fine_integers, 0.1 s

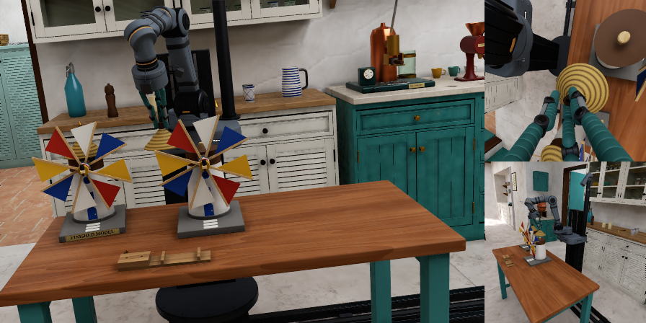R 379 -73 315, -39 7 -92, 60 77 -20, 21. Base. Camera 2079 52 583, -97 7 -24, 9 99 -9
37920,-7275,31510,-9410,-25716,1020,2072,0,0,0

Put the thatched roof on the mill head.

39034,-4734,33360,-9365,-25596,1031,1495,-2,12,0
